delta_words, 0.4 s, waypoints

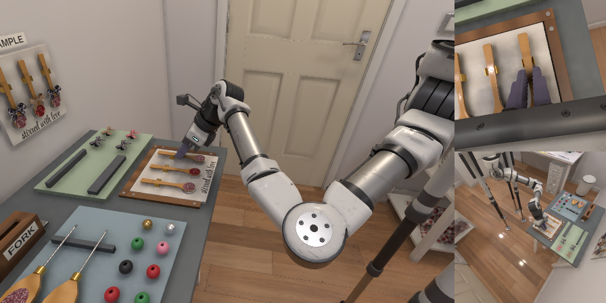R -105 421 595, -54 84 8, 15 0 99, 10. Base. Camera 452, 4 57 82, 100 -7 0

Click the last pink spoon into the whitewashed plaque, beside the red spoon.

R down 3 tipaway 0 open 15 B500500500
